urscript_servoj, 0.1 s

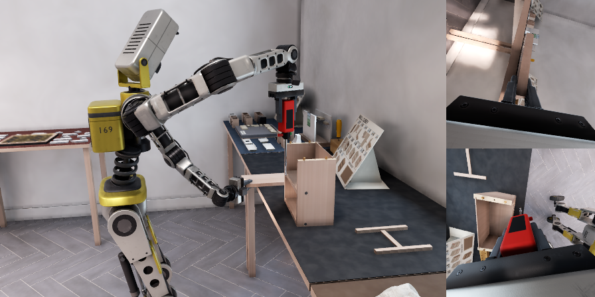R joints 122 34 -111 67 -65 98 109, 527 -246 1188, 1 0 -100, -98 -20 -1, 42. L joints 27 7 -70 55 -59 -89 -153, 522 175 809, 80 60 0, 0 0 100, 16. Torso joints 463. Base. Camera 21 -1478 1432, 22 94 -25, 97 -23 -3
servoj([2.1288, 0.5959, -1.9346, 1.1774, -1.1385, 1.7104, 1.8941]) # right
rq_move(158) # right
servoj([0.4771, 0.1200, -1.2199, 0.9673, -1.0272, -1.5487, -2.6708]) # left
rq_move(218) # left
set_torso([0.463])
set_base([0.000, 0.000, 0.0000])

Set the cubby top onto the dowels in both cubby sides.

servoj([2.1325, 0.5974, -1.9336, 1.1810, -1.1379, 1.7124, 1.8966]) # right
rq_move(181) # right
servoj([0.4653, 0.2044, -1.2264, 1.1327, -1.0298, -1.5521, -2.7366]) # left
rq_move(254) # left
set_base([0.000, 0.000, 0.0003])
